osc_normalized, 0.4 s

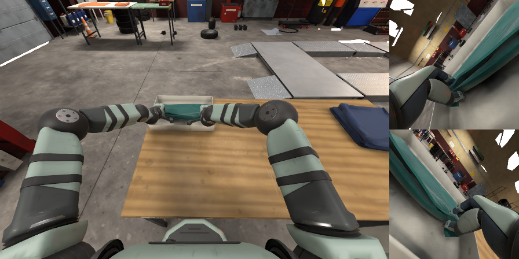R 692 -46 831, 34 0 -94, 94 0 34, 5, tips 14 25 105, 19 43 106, 2 43 107, -11 41 103. L 705 180 833, 35 0 -94, -94 0 -35, 8, tips 13 -24 105, 19 -45 106, 4 -45 106, -11 -43 103. Base. Head 0 50. Camera 133 1 1378, 64 0 -77, 0 -100 0

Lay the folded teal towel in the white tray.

[-0.034, 0.002, 0.015, 0.009, 0.150, 0.001, -0.45, -0.004, -0.179, 0.015, -0.001, 0.187, 0.001, 0.002, 0.150, -0.004, 0.007, 0.128, -0.008, -0.040, -0.004, 0.009, -0.001, 0.143, 0.000, -0.45, -0.007, 0.190, 0.016, -0.004, -0.175, 0.002, 0.001, -0.137, 0.001, 0.008, -0.125, -0.008, 0.000, 0.000, 0.000, 0.000, 0.000]
